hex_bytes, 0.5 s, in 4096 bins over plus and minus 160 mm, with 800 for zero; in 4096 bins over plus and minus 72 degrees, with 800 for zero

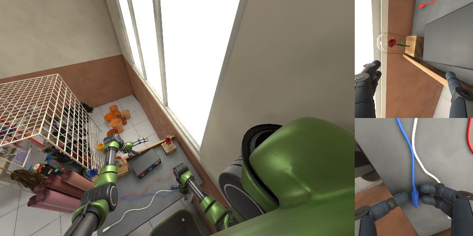R 42 962 226, 2 99 12, -22 -11 97, 22, tips 0 -18 127, 12 20 131, -12 20 131. L -267 802 475, 74 55 39, -45 83 -32, 126, tips 0 75 145, 12 -74 146, -12 -74 146. Base. Camera 1762, 0 72 70, 100 0 0

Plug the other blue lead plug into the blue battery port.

800800800800800800EFB80085A7F38007A17FC8007A1800800800800800800800000800800800800800800800800800800800800
